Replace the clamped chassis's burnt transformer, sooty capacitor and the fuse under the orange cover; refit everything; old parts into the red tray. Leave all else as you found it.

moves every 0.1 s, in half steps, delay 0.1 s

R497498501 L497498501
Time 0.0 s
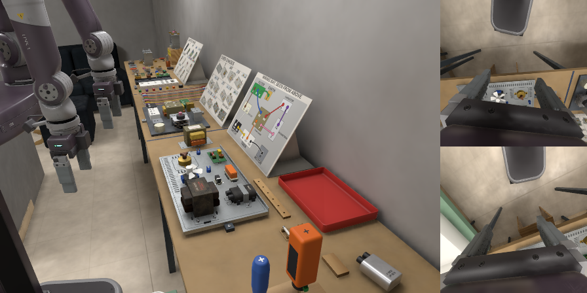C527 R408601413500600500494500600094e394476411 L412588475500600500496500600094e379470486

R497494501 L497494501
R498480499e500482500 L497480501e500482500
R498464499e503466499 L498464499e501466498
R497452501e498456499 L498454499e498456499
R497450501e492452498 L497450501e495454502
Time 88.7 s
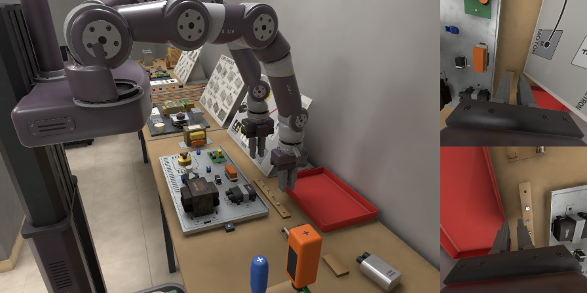C527 R546634449499600500406500467018e517516433 L527624481500600500595500532019e491507483

B511509501
hold
hold
hold
hold
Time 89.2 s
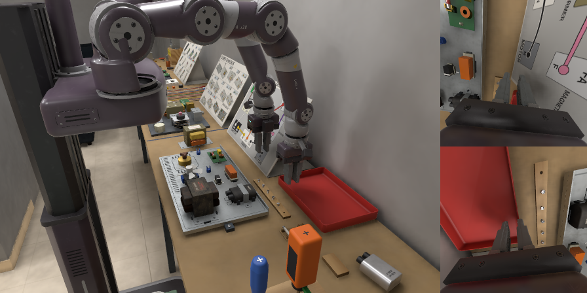C527 R550634455500600500406500467018e521515440 L531624487500600501595500532019e495506490

hold
hold
hold
hold
hold
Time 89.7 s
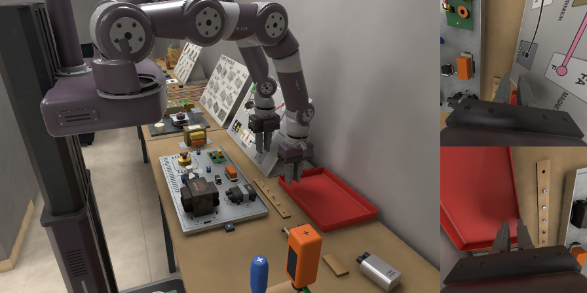C527 R551634456499600500406499467018e521516440 L532625488500600500595500532019e495507490

R498474499 L489486510
R497446501500502500500 L474476525
R487424498500508500500 L451480545
R470420492500516500500 L433490561500498500500
R442438483500534500500 L424494570
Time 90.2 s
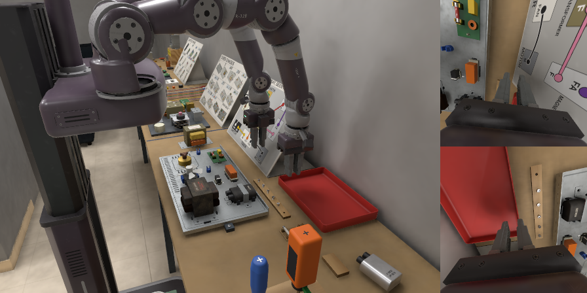C527 R550624455500600501405500469018e520505440 L526621493500600500595500532019e493501494

R415464474499552502500 L420498573500498500540
R403484471499560502500 L420498573500498500540
R407494471499560502500 L427498569501498503540
R441498480499538502500 L453500542501500503535
hold
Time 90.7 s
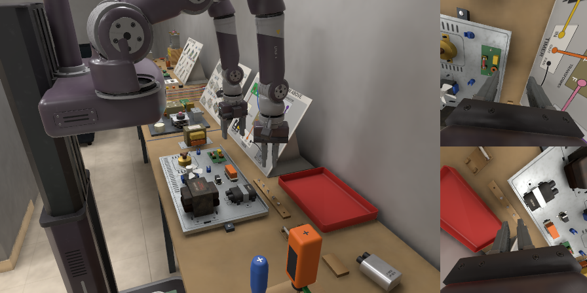C527 R529615449500600501401500515018e515490440 L506620513500600500594500534070e488495509

hold
R499500497499500502540 L501498498
R487498496500508500540 L490498506
R471498491498518499540 L477498520
R460498487498522499535 L468498529
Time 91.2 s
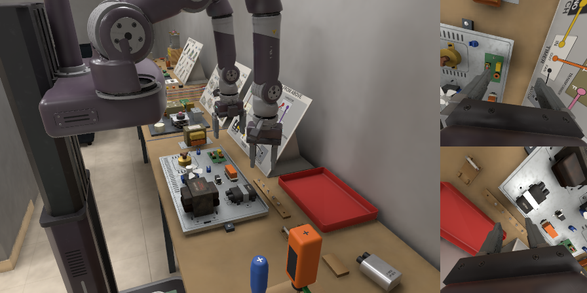C527 R526615448500600501403500523059e515489441 L503621515500600500594500533094e487495511

R457498488500524500500 L466498530
R457498488502526501500 L468498529
R442498481502536501500 L457498539500498500500
R418498472500552500500 L436498558
R404498469500560500500e492502512 L424500570e445500564
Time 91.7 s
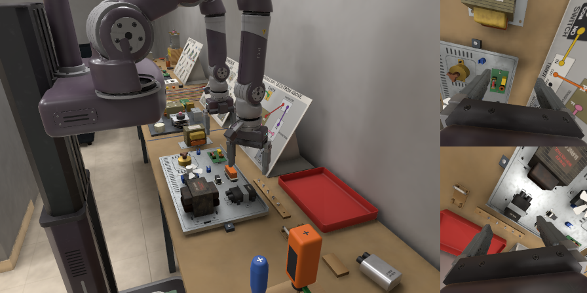C527 R513615444500600501412500548094e512488443 L494621525500600500594500534094e483494521

R399498469500562500500 L422500574500498500500e431502560
R399500469500562500500 L425498573
R408502469500558500500e484536543 L429498570e457500528
R426508473501546503500e487542540 L444506557e441510538
R450518480501532503500e488546530 L457518548
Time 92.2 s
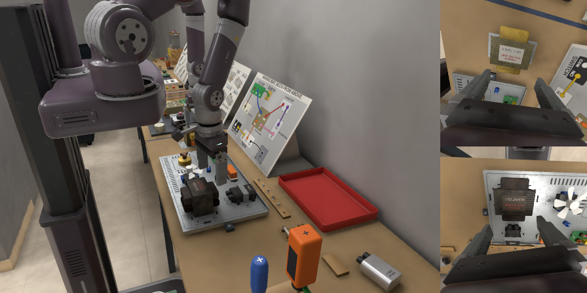C527 R487615436501600500453500588094e506493452 L474621543500600499594500535094e467494538

R472518489500518500500 L474514525502498501500
L493502510
R497500496
hold
hold
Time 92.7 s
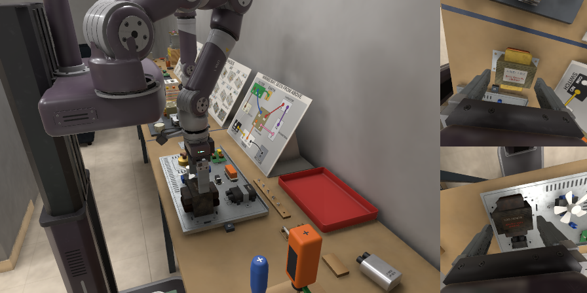C527 R480618433501600500468500595094e504500456 L468624550500600500593500536094e461497543

hold
R498518499
R497536496
R497540496
R497538496
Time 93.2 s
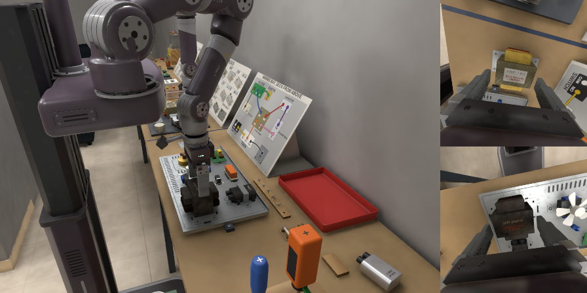C527 R480622433501600500467500595094e504505457 L467624550500600500593500536094e461497543

R499522497
hold
hold
R498498499502500501460
R499500497502500501460
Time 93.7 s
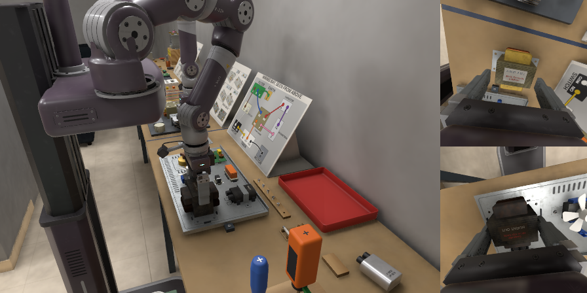C527 R480628433500600500467500595094e504511457 L467624550500600500593500536094e461497543

R499500497500500500460
R499500497500500500490
R499498497500500500490
R499494497500500500490
R499490497
R499482497
R499474497
R498466499
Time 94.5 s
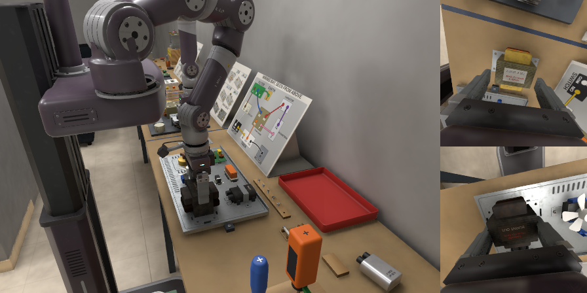C527 R480627433500600500468500595086e505510457 L468624550500600500593500536094e461497543

R496464498
R496454498
hold
hold
hold
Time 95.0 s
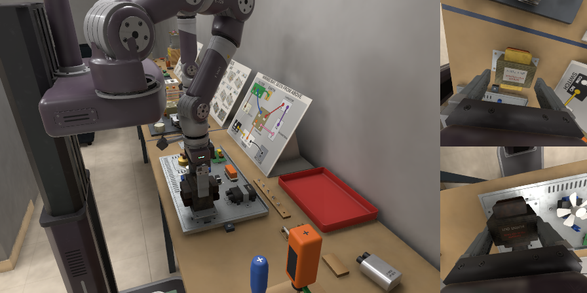C527 R480622433500600500468500595086e504504456 L468623550500600500593500536094e461497543

hold
hold
hold
R497484496
hold
hold
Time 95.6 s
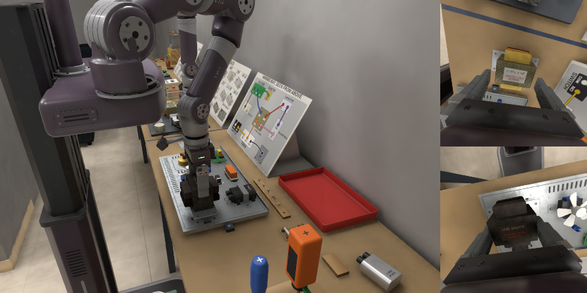C527 R480622433500600500467500595086e504505456 L468623550500600500593500536094e461497543

hold
R498474499
R498464499
R500454500
R504446500
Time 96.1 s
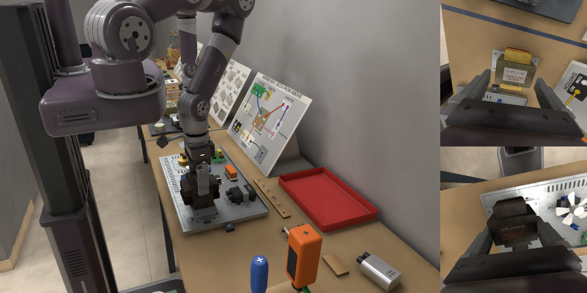C527 R480619433500600500467500595086e504503456 L468624550500600500593500536094e461497543

R518462504
R531444509
R553444514
R566478519
R579478520
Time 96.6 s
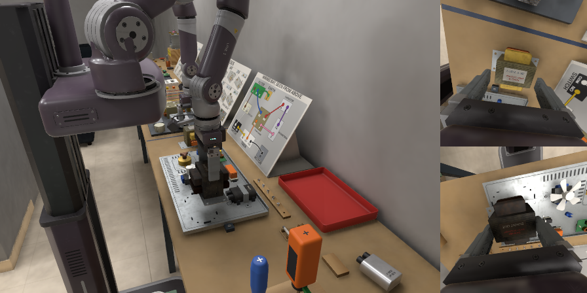C527 R489610435499600500467500594086e506488450 L468623550500600500593500536094e461497543

R583470520
R586474524
R584482525
R585482526
R586482524
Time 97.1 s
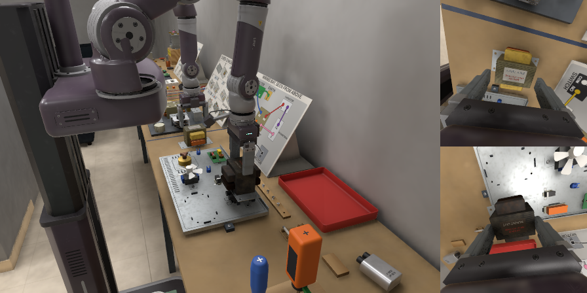C527 R512610441499600500467500595086e511483441 L468624550500600500593500536094e461497543

R587484522
R577514520501500498460
R548518512500500500460
R515506501500500500460
R499498497501500498463
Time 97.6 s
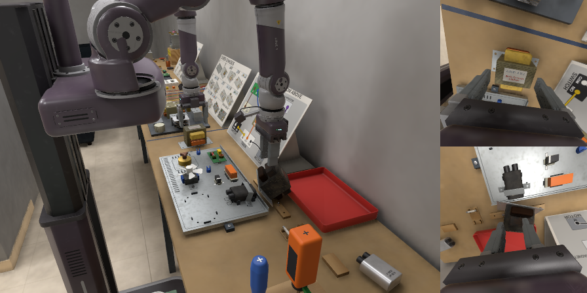C527 R531610446499600500467500595027e515485438 L468624550500600500593500536094e461497543

hold
R496498498500500500500
R501498498
R519502502
R540506508
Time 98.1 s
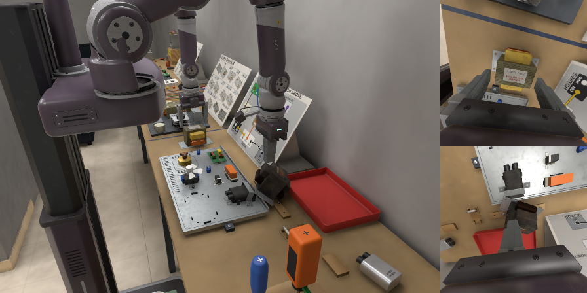C527 R531610446500600500468500595000e515485438 L467624550500600500593500536094e461497543

R560508513 L499498497
R572508517
R576508517
R578510518
R577510520
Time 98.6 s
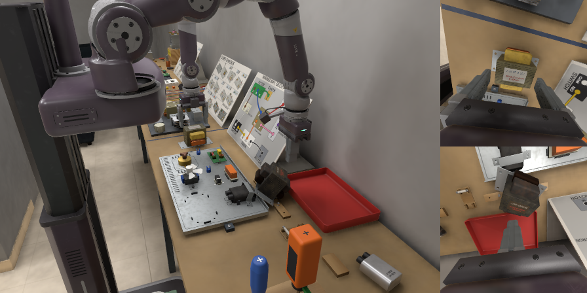C527 R550613451499600500468500595000e519493437 L468624550500600500593500536094e461497543

R577510520
R572516517
R562524514
R544530510
R524534505
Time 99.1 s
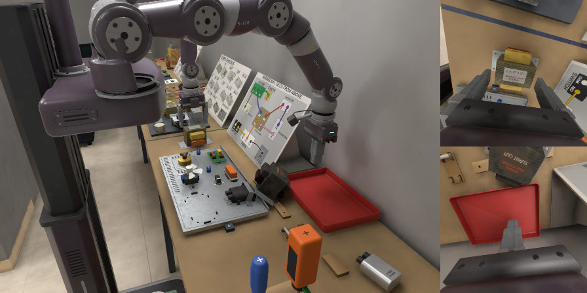C527 R569618456499600500467500595000e523511436 L468624550500600500593500536094e461497543

R508524502
hold
hold
hold
hold
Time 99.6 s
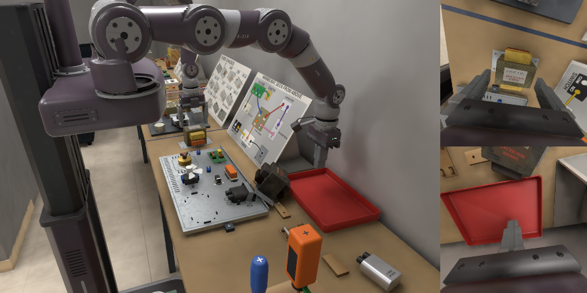C527 R571622457500600500467500595000e523519436 L468624550500600500593500536094e461497543

R499498497
R499496497
R499496497
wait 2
R495470497500502500500
R488446497500506500500
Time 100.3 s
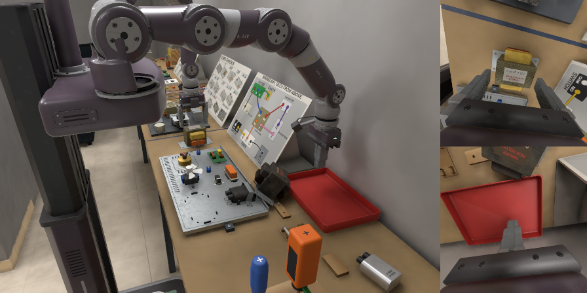C527 R571621457500600500468500595000e523519436 L468624550500600500593500536094e461497543

R461446494500518500500
R432462489500530500540
R419478488500536500540
R416490486499538502540
R416496486499538502540
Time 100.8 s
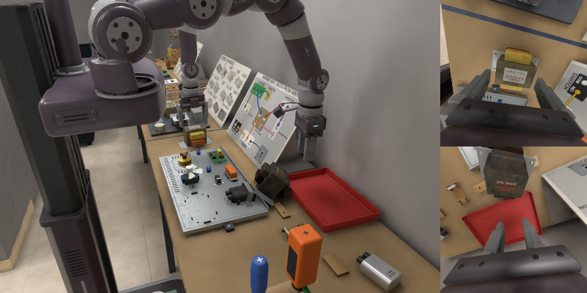C527 R557611455501600500491500600049e521498437 L467624550500600500593500536094e461497543

R418498487499538502540
R424498488499534502516
R436496489500528500500
R461498492500516500500
hold
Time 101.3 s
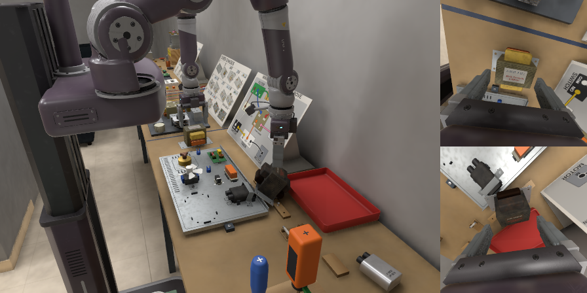C527 R537611452501600500522500598094e515489440 L468624550500600500593500536094e461497543

R499500497501500503500
hold
R499498497
R496498498499500502500
R497504501498500514500
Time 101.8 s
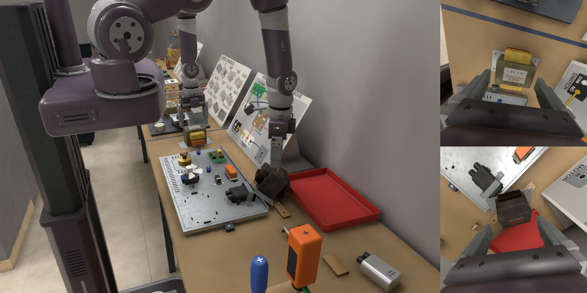C527 R537611452500600500523500597094e515488440 L468624550500600500593500536094e461497543

R498512504498500528500
R498514504500498533500
R498514504499498535500
R496514503499498535500
R496510503499496530500
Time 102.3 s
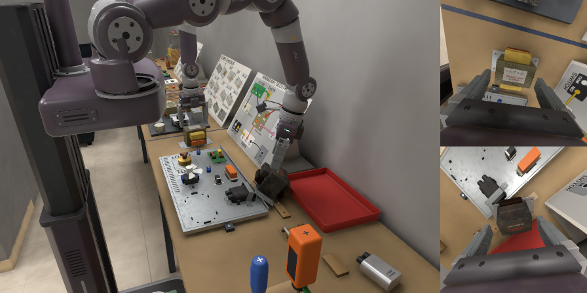C527 R537614454473596497520509598094e519498439 L468624550500600500593500536094e461497543

R497504501500498518500
hold
R497500496
R497500496500500500500
hold
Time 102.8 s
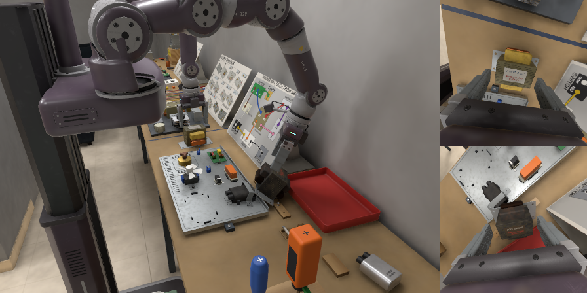C527 R536616454462592496518511598094e522506438 L468624550500600500593500536094e461497543

hold
R500518496
R499540493499500497500
R499548493
R499548493499500497500
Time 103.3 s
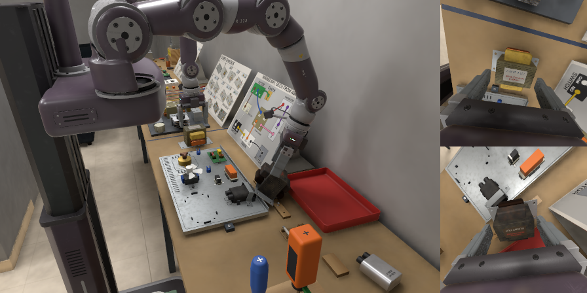C527 R536622453462593496518512598094e522511438 L468624550500600500593500536094e461497543

R500548491
R499544493499500497500
R498526495
hold
hold
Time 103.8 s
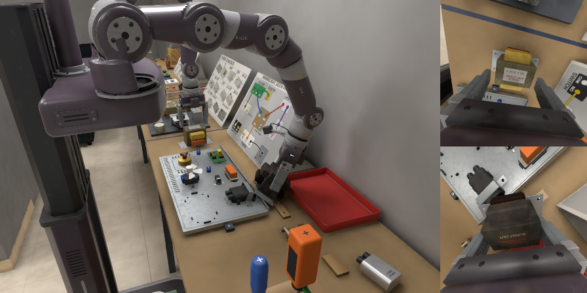C527 R537632452463593495518513598094e522522438 L468624550500600500593500536094e461497543

R501498498501500498460
R501498498501500498460
R500498500501500498490
R500498500501500498490
R500496500501500498490
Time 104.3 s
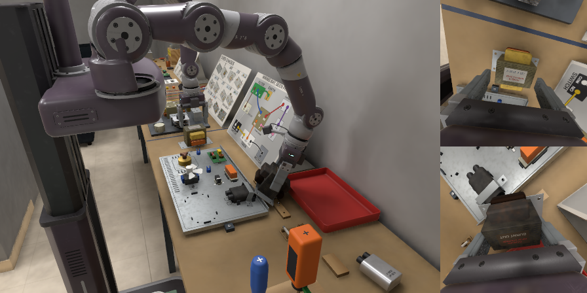C527 R537632452464593495518512598090e522522438 L468624550500600500593500536094e461497543

R500492500
R500488500
R500480500
R500472500
R500464500
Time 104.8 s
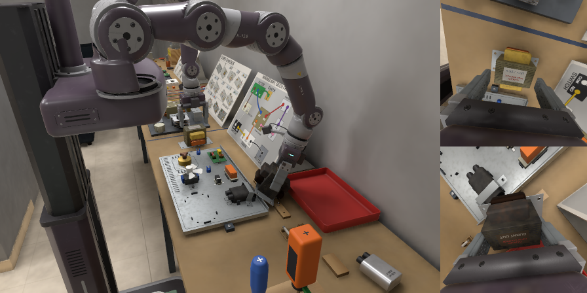C527 R537632452465593495518512598090e522520438 L468624550500600500593500536094e461497543

R501460498
R501468498
hold
hold
hold
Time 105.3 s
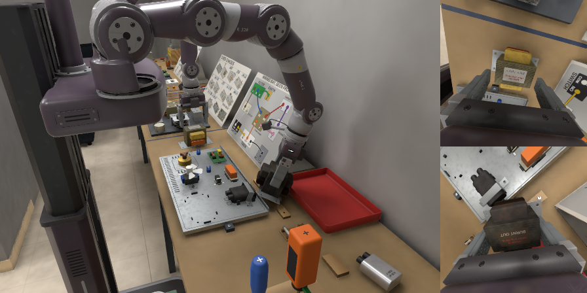C527 R536628452465593495518512598090e522516438 L468624550500600500593500536094e460497543

hold
hold
hold
hold
hold
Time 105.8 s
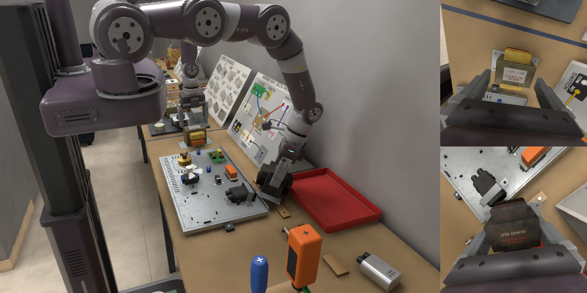C527 R536629452465593495518512598090e522517438 L468624550500600500593500536094e460497543

hold
hold
R502474501
R502466501
R503462499
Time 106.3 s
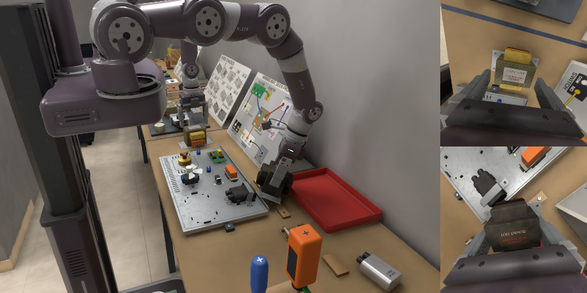C527 R536628452465593495518512598090e522516438 L468624550500600500593500536094e460497543

R501460498
R502460501
R506460501502498501500
R521446501504492495500
R532452502507486490500
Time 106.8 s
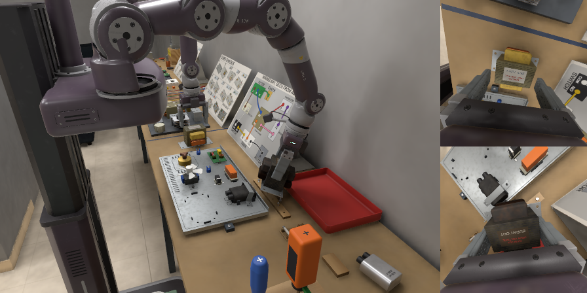C527 R538622452465594496516511598090e522511438 L468624550500600500593500536094e460497543

R541468507509482486500
R540482504507480486500
R542484505507478486500
R542484505507478486500
R542482505507478486500
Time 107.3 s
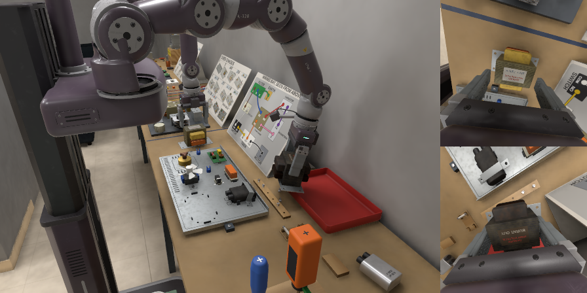C527 R549619454479598497498503600090e522508437 L468624550500600500593500536094e460497543

R542482505506478483500
R542482505506478483500
R542482505505476485500
R544486506503478484500
R546492507503480484500
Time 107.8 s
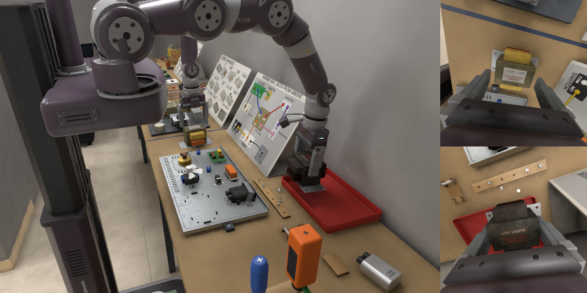C527 R561620455493600499476499597090e523510436 L468624550500600500593500536094e460497543

R539502506503486490500
R533504505501494494500
R517496502
hold
hold
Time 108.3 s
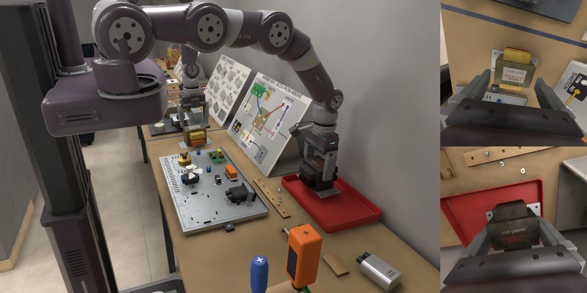C527 R570626456499600499467500594090e523520436 L468624550500600500593500536094e460497543

hold
hold
R497480501501500498500
R500488500
R498502499
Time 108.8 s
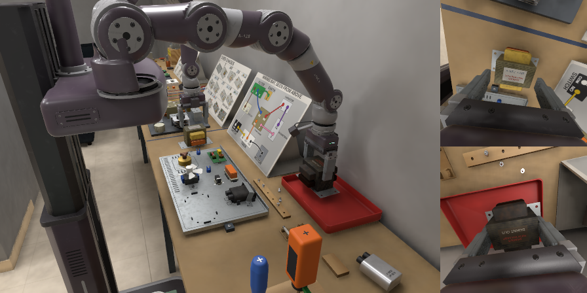C527 R570625456500600500467500595090e523520436 L468624550500600500593500536094e460497543

R496512498
R496514498
R498508499
R498500499
R494498499
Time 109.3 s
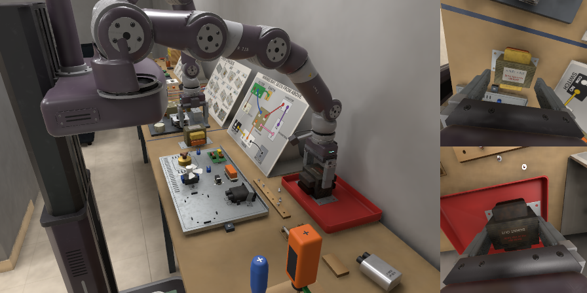C527 R570632456500600500467500595090e522528435 L468624550500600500593500536094e460497543

hold
hold
R492494498 L499514502
R492508498500500500510 L500530504
L498534504
